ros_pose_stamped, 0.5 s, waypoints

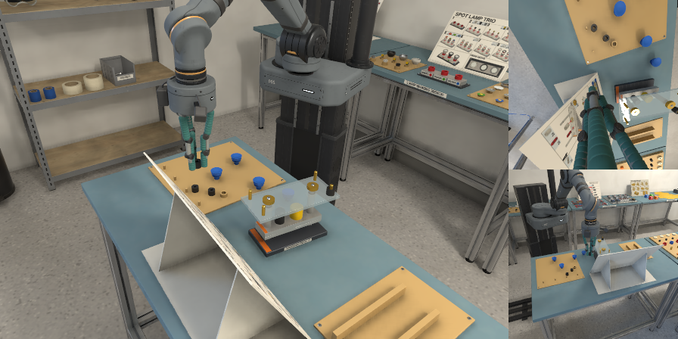R 598 58 195, 0 0 -100, -99 -10 0, 19. Base. Camera 1168 622 678, -69 -48 -54, -58 81 2
pose: {position: {x: 0.5981, y: 0.0577, z: 0.1952}, orientation: {x: 0.743, y: -0.669, z: 0.002, w: 0.000}}
gripper: {position: 0.0187}
base: {forward: 0.0000, left: 0.0000, turn_left: 0.000}

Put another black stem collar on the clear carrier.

pose: {position: {x: 0.5857, y: 0.2340, z: 0.2228}, orientation: {x: 0.744, y: -0.669, z: 0.000, w: -0.001}}
gripper: {position: 0.0129}
